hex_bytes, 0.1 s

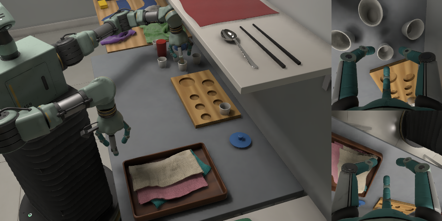R -222 785 750, 0 100 0, -17 0 99, 50, tips 0 -33 147, 29 16 146, -29 17 146. L 31 822 1372, 14 99 8, 86 -17 49, 62, tips 0 39 146, 33 -19 146, -33 -20 146. Base. Camera 899, -4 65 76, 100 6 0

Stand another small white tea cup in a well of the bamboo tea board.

800800800800800800A4B800800800800800800800800800800800800800800800907800800800800800800800800800800800800
